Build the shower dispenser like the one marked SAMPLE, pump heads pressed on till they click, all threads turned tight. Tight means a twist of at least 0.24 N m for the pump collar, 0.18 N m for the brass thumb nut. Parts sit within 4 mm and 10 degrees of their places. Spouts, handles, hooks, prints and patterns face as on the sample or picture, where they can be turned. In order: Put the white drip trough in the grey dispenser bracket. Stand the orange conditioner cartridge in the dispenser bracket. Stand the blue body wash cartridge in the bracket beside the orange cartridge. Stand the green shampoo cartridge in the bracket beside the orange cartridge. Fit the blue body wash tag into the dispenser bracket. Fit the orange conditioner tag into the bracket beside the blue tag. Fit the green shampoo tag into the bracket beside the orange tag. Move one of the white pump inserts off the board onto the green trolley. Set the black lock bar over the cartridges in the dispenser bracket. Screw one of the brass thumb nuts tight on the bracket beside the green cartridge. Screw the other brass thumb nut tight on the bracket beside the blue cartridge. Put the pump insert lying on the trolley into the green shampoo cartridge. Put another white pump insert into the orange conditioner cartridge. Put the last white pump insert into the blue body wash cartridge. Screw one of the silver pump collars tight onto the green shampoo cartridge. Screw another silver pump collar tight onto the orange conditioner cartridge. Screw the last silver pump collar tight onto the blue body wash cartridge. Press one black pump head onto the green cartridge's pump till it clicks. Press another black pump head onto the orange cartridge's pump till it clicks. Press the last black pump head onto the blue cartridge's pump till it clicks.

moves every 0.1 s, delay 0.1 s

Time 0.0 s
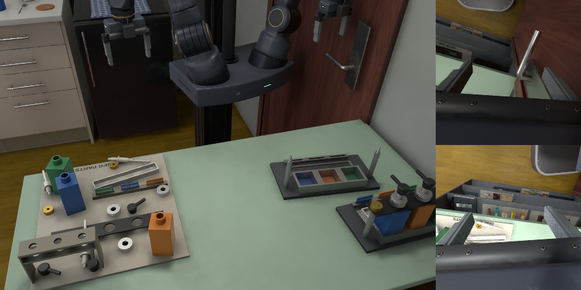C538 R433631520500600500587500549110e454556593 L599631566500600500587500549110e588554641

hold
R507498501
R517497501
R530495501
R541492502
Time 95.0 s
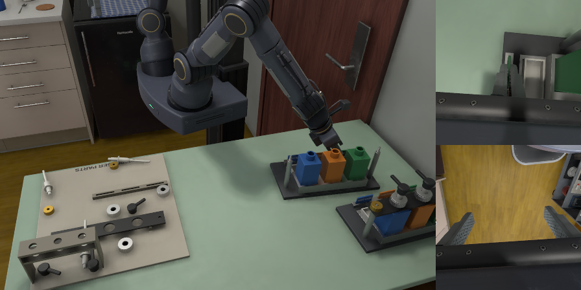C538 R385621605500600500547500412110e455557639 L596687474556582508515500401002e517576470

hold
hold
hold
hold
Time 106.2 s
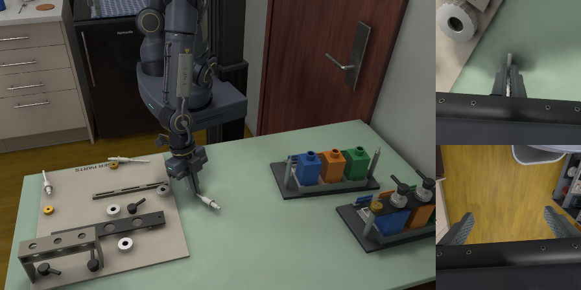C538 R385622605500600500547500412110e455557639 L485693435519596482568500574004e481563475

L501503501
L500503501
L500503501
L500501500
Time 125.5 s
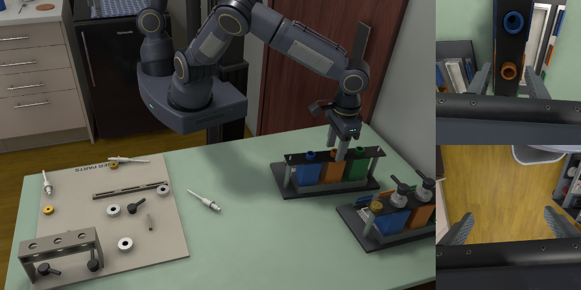C538 R385621605500600500547500412110e455557639 L580663447500600500485500599051e512573470

L446485493500505500500
L445494493500505500500
L443500492500506500500
L445503492500506500500
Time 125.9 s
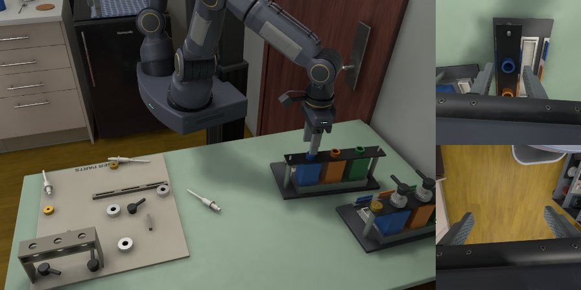C538 R385622605500600500547500412110e455557639 L559657444501600499492501600045e500562481

L443505492500506501500
L443506492500506501500
L443506492500506500500
L443506492500506500500
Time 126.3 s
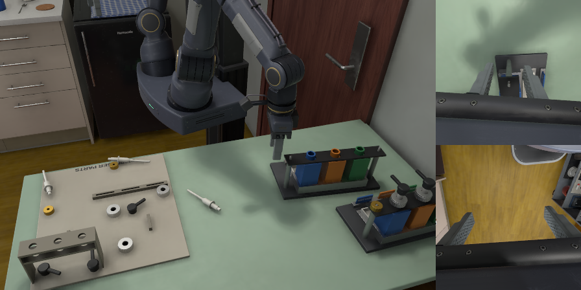C538 R385622605500600500547500412110e455557639 L536659440501600499501501600045e497556492

L444506492500505501500
L444507492500505501500
L444507492500506500500
L444507492500506500500
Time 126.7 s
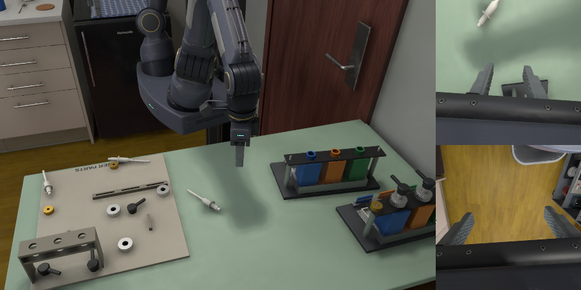C538 R385622605500600500547500412110e455557639 L513662437501600500509500600045e497554497

L444506492500506501500
L443506492500506501500
L445507492500506500500
L444507492500506500500
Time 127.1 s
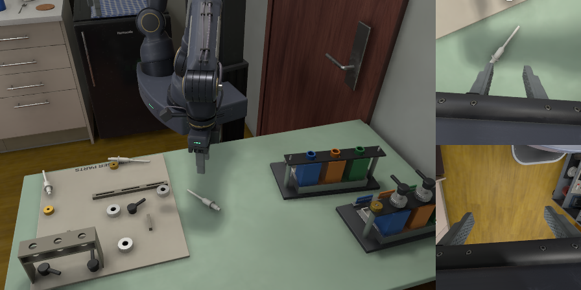C538 R385622605500600500547500412110e455557639 L489665433501600500517500598045e496555493

L444507492500506501500
L445506492500505501500
L444506492499505501500
L444506493499506500500
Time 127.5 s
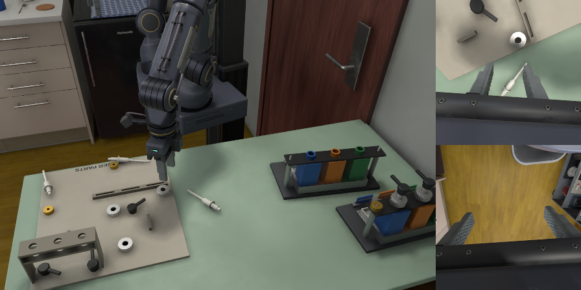C538 R385622605500600500547500412110e455557639 L465668430501600500526500597045e490558484

L444506493500506500500e478513477
L443507492500506500500
L445507491500506501500
L444506493500506501500
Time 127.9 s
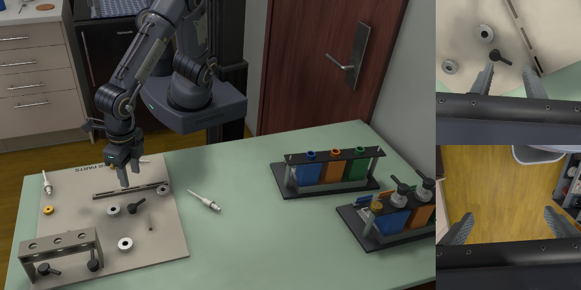C538 R385622605500600500547500412110e455557639 L442671426501600500533500594045e480564475

L445506493500505501500
L444507493499506500500
L445507492499506500500
L445508492500506501500
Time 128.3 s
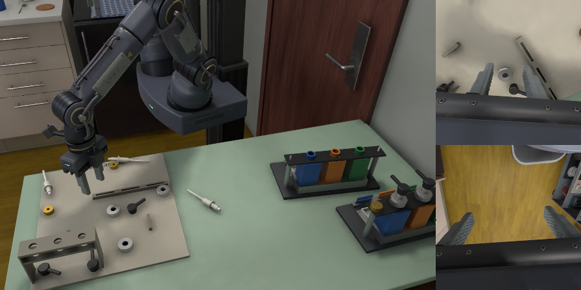C538 R385622605500600500547500412110e455557639 L415674423501600499543500590045e462574466

L446510493500506501500
L451513493499505500500
L461514495499504500500e472528491
L474513497
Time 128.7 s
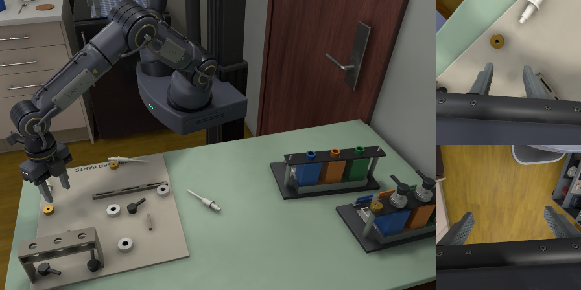C538 R385622605500600500547500412110e455557639 L395678420501600500549500587045e450583463

L488507498
hold
hold
hold
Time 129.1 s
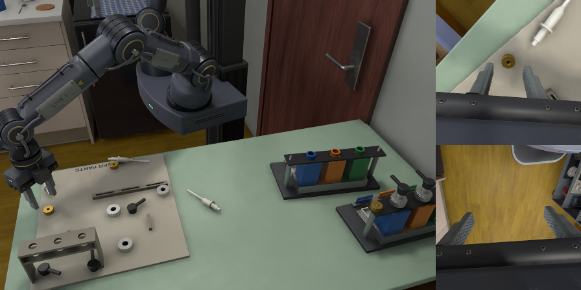C538 R385622605500600500547500412110e455557639 L388682419501600499550500586045e445589461

hold
hold
L501499500
L502499500
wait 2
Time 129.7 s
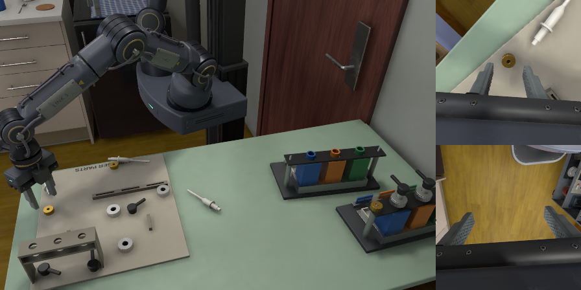C538 R385622605500600500547500412110e455557639 L389682418501600499550501586045e445589461

L501500501
L501506501
L501513500501501501500
L501518500
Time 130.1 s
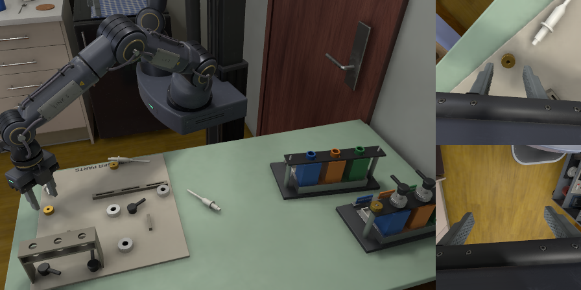C538 R385622605500600500547500412110e455557639 L389685418500600500551500586045e445590460

L501518500
L501516501
L501512501
L501506501
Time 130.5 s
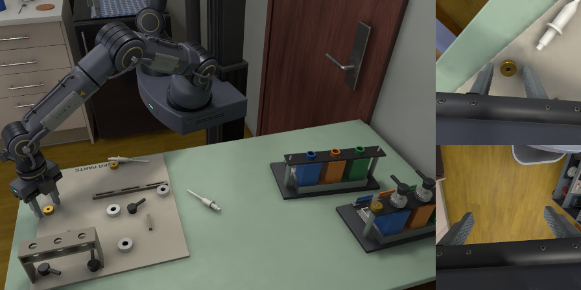C538 R385622605500600500547500412110e455557639 L389691418500600500551500586045e443593459

hold
hold
L501499501500500500476
hold
hold
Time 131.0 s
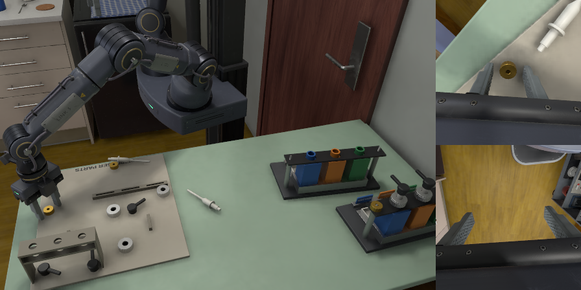C538 R385622605500600500547500412110e455557639 L389692418500600500551500586037e443594459

hold
hold
L501499500500500500495
hold
hold
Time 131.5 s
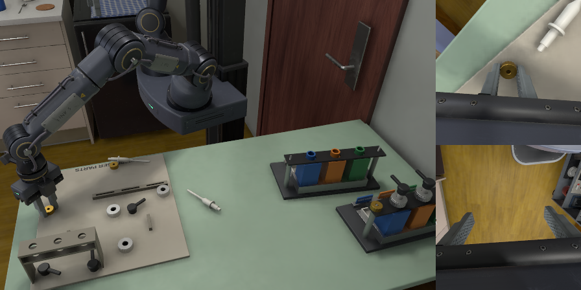C538 R385622605500600500547500412110e455557639 L389692418500600500551500586024e443594459

hold
L501492501
L503483501
L512476503500499500500
L524473504500497500500
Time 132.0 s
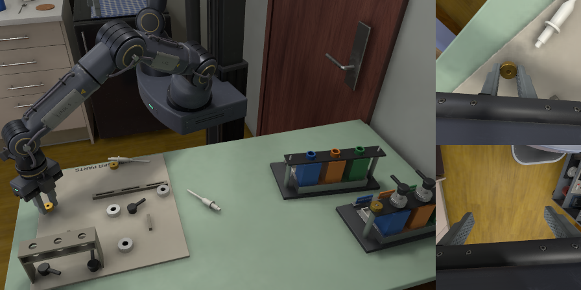C538 R385622605500600500547500412110e455557639 L390688418500600500551500586024e444592459

L537472506500494500500
L546474507500491500500
L552478508500489500500
L554483509500489500500
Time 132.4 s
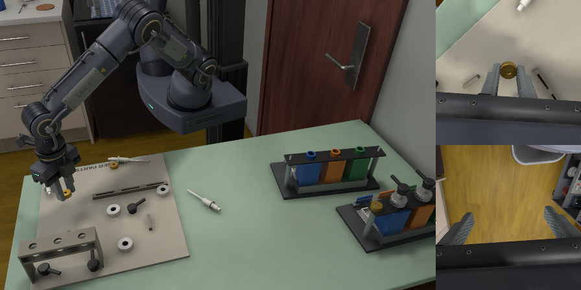C538 R385622605500600500547500412110e455557639 L406677421499600500542501591024e455579463

L556487509500489499500e537476514
L554490509501490499500
L554491509501490500500
L556491509500490500500
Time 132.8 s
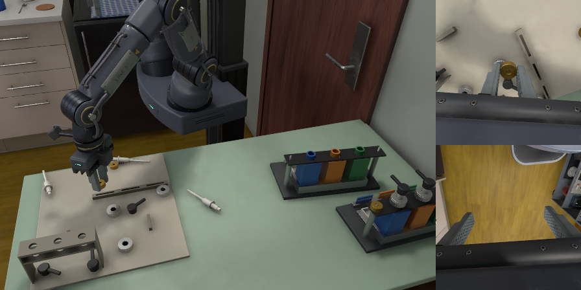C538 R385622605500600500547500412110e455557639 L428672424500600500528500596024e470569469

L556491509500490500500
L555492510500489499500
L555492509500489499500
L555492509500490499500
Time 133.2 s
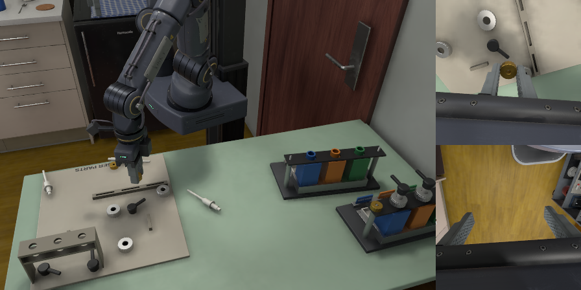C538 R385622605500600500547500412110e455557639 L452669428500600500512500599024e483562478

L555492509500490500500
L556492509500490500500
L556492509500489500500
L556492509500489500500
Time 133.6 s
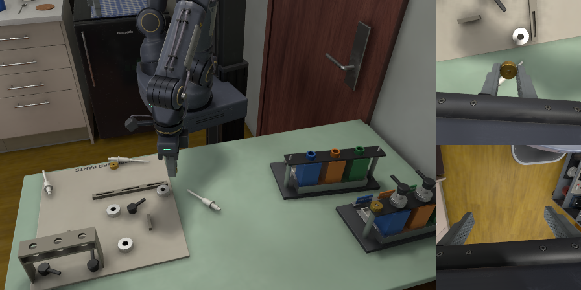C538 R385622605500600500547500412110e455557639 L478666432500600500495500600024e494556490

L555492509500490499500
L554492509501490499500
L555492509500490499500
L556492509500489500500
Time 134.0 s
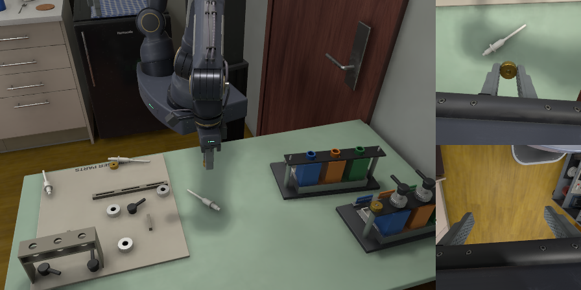C538 R385622605500600500547500412110e455557639 L501663435500600500481500598024e497555496

L556492509500489500500
L556491508500490500500
L554492508500490499500
L554492509500489499500
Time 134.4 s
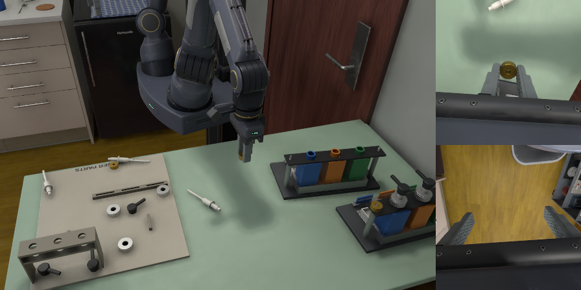C538 R385622605500600500547500412110e455557639 L521660438500600500468500595024e497554496

L554492509500490499500
L555492509500490500500
L555493509500490500500
L555493509500489499500
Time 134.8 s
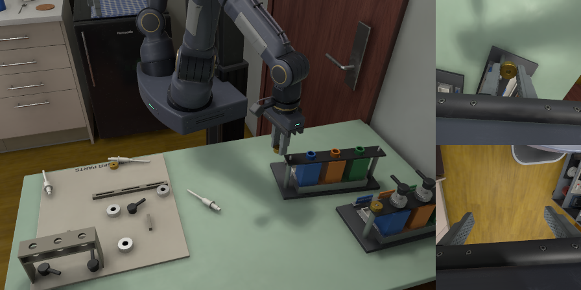C538 R385622605500600500547500412110e455557639 L545657442500600500453500588024e497557490

L554492509500490499500e512516474
L554492509500490500500e518519474
L555492509500490500500
L555492509500489499500
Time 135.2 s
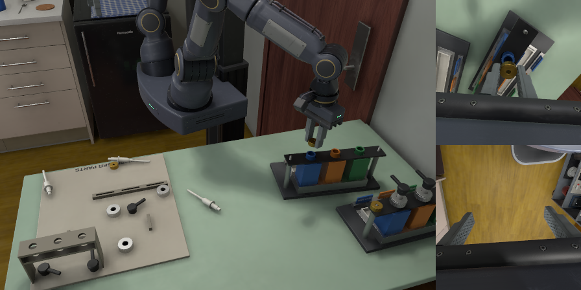C538 R385622605500600500547500412110e455557639 L567654445500600500441500581024e501564478

L554493509500489499500
L554495509500490500500
L554498509500490500500
L555502509499490499500
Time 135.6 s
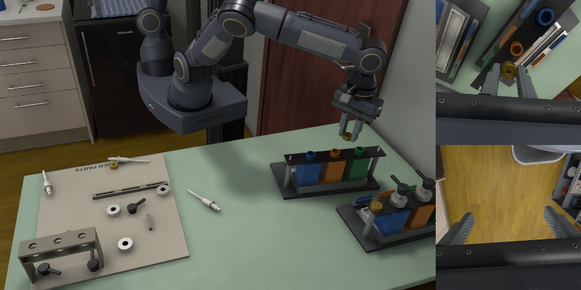C538 R385622605500600500547500412110e455557639 L594651449500600501428499569024e519579468

L551509508499490499500
L544515508500491499500
L532518506500494499500
L517516503
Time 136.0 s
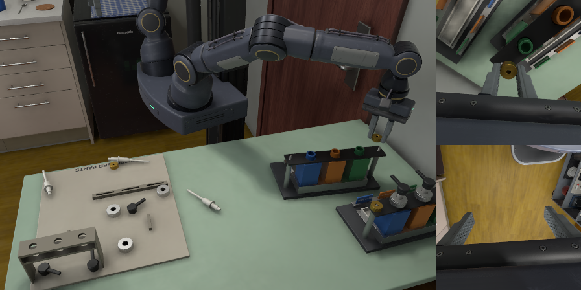C538 R385621605500600500547500412110e455557639 L611656452500600501420500560024e533591468

L505509500
hold
L499499500
hold
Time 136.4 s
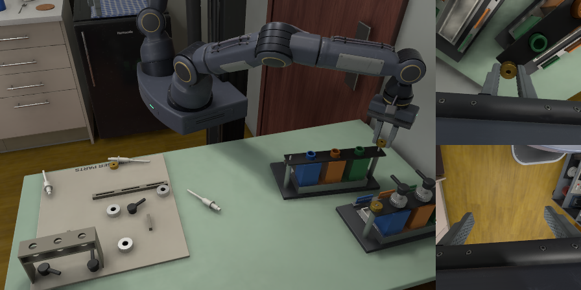C538 R385621605500600500547500412110e455557639 L614660452501600500420501560024e537596469

L499499501
L498501501500499501500
L497502501
L498504501
L499504501499500500500
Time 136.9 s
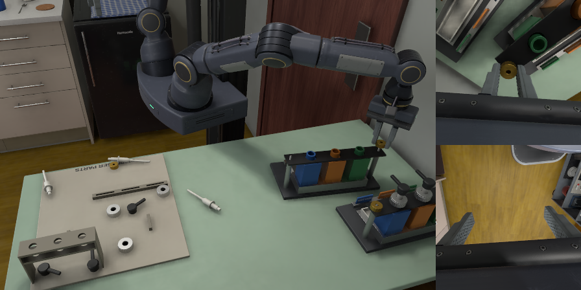C538 R385621605500600500547500412110e455557639 L614661452500600500419500559024e538596469

L499504501
L499504501
L499504500
L499504500
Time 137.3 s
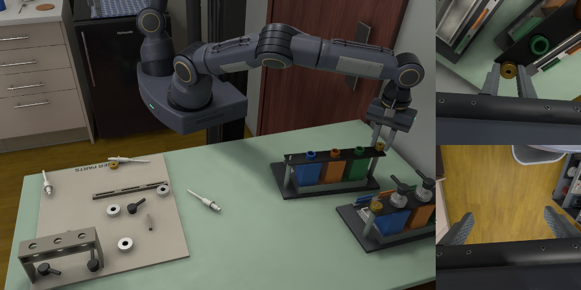C538 R385621605500600500547500412110e455557639 L614663452500600499419500559024e538596469

L499504501
L499499501
hold
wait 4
L498499500500523500500
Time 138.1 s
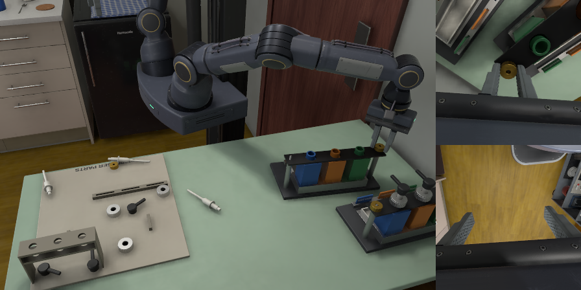C538 R385621605500600500547500412110e455557639 L614664452500600499419500559024e538597469

L498499500500546500500
L498499501500555500500
L498499501500554500500
L498499501500542500500
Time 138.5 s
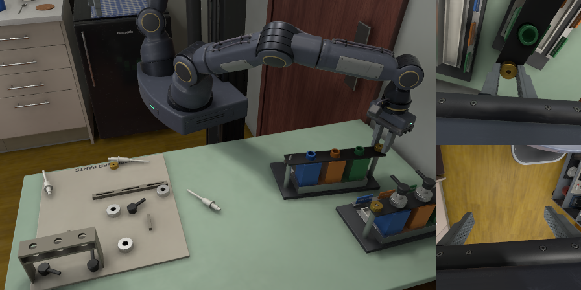C538 R385621605500600500547500412110e455557639 L614664452500600499459500591024e538595470

L498499501500528500500
L498499501500521500500
L498499501500519500500
L498499501500519500500
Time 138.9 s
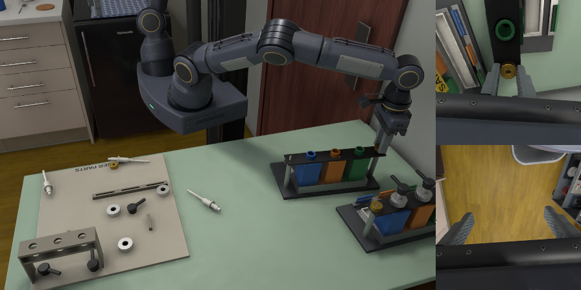C538 R385621605500600500547500412110e455557639 L614664452500600500505500600024e539594471

L498499501500521500500
L498499501500534500500
L498499501500548500500
L498499501500556500500
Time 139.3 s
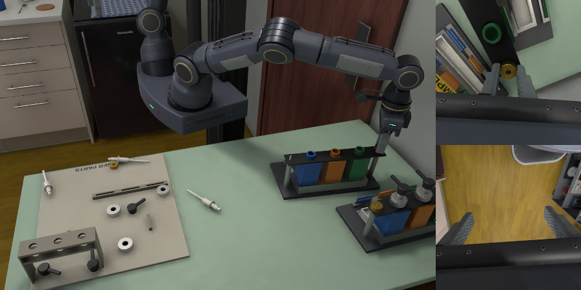C538 R385621605500600500547500412110e455557639 L614664452500600500539500592024e539594472

L498499502500556500500
L498499502500557500500
L498499502500557499500
L499499502500556500500
